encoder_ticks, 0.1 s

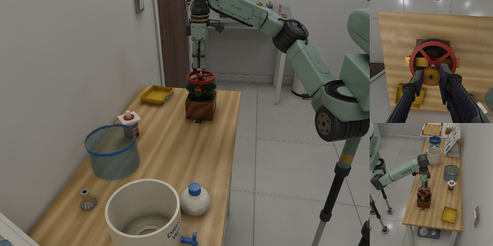R joints 74 115 -67 78 -68 115 -163, 668 -252 225, 2 -1 -100, 5 100 -1, 28. Torso joints 537. Base. Camera 573 771 623, 13 -83 -55, -99 -13 -5
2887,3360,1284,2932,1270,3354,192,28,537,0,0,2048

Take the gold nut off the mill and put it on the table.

2891,3382,1290,2899,1241,3330,361,18,538,0,0,2048
